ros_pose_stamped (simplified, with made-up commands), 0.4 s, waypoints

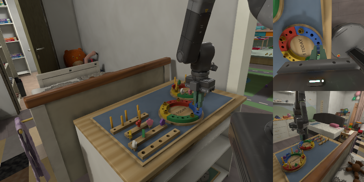R 413 203 81, 0 0 -100, -57 -82 0, 8. Base. Camera -276 232 439, 87 32 -39, 31 -95 -9
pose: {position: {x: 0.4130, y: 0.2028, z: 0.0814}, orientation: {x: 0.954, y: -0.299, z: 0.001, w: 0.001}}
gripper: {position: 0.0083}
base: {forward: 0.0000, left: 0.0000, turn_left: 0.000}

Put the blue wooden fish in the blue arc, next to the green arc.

pose: {position: {x: 0.4139, y: 0.2021, z: 0.0734}, orientation: {x: 0.958, y: -0.287, z: 0.001, w: -0.001}}
gripper: {position: 0.0000}
